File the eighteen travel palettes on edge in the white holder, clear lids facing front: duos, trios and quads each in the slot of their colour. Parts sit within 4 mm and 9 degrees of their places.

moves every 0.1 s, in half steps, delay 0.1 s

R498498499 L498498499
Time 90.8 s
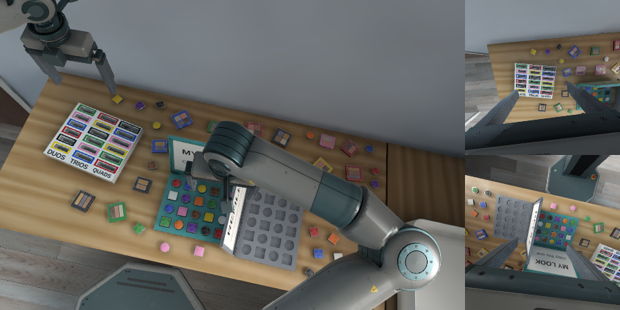C568 R506689297500600500401500513128e579635257 L418676359500600500599500487128e346620315

R498494499 L498494499
R498484499e499488502 L498484499e505488503
R499468498e499472502 L499468498e502472501
R499450498e499454502 L499450496e502456501
R499436496e499444502 L499436496e504446501
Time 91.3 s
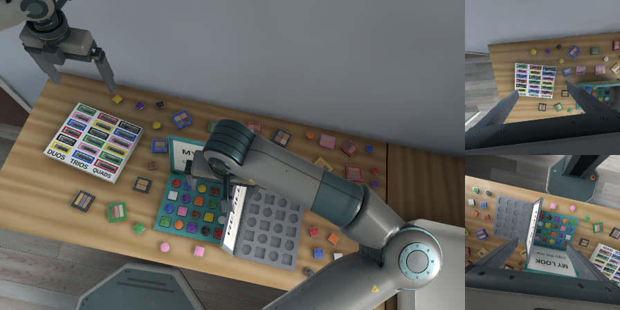C568 R506686298500600500401500513128e579632257 L418673359500600500599500487128e346617314

R497430497e497440503 L497430497e506442500
R498434499e497442503 L498434499e504444501
R498440499e497444505 L498440499e505446503
R498440499e499444504 L498440499e505444503
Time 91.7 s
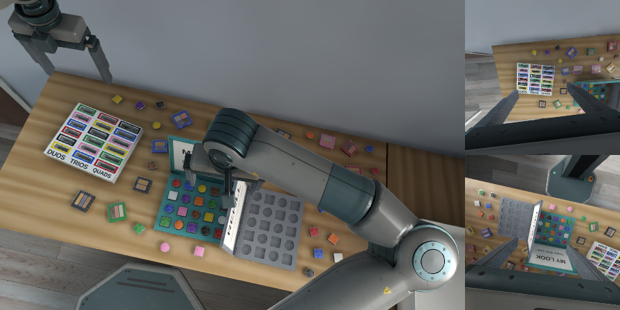C568 R506676297500600500401500513128e579622257 L418663359500600500599500487128e346607314

R499436498e499442502 L498438499e505442503
R499438498e499442502 L499438498e504444501
R499438498e499444502 L499440496e504446501
R498444499e499448502 L499446496e505450503
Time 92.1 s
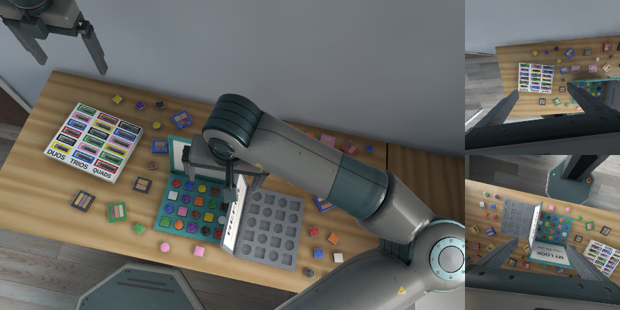C568 R506668297500600500401500513128e579615257 L418655359500600500599500487128e346600314

R498446499e499450504 L498446499e503450503
R498448499e499448504 L498448499e503450503
R497454497e501450504 L498454499e501452504
R497468497e501464502 L497466497e501464504
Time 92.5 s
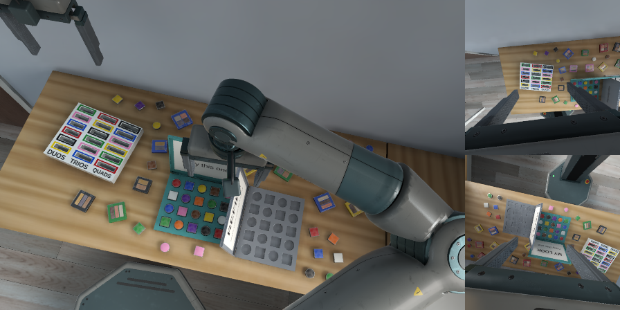C568 R506658298500600500401500513128e579605257 L418646359500600500599500487128e346590314

L497482497
hold
hold
hold
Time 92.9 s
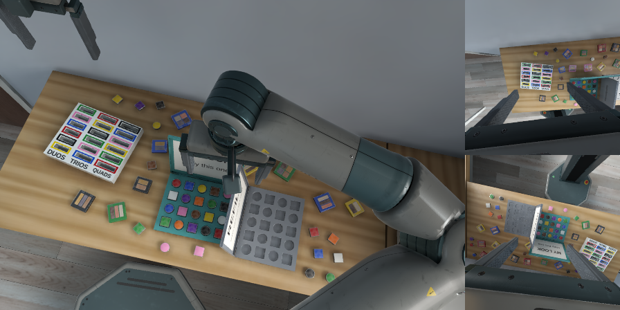C568 R506656297500600500401500513128e579602257 L418643359500600500599500487128e346587315

hold
hold
R487504497
R473514499500502500500
R448534499500504500500
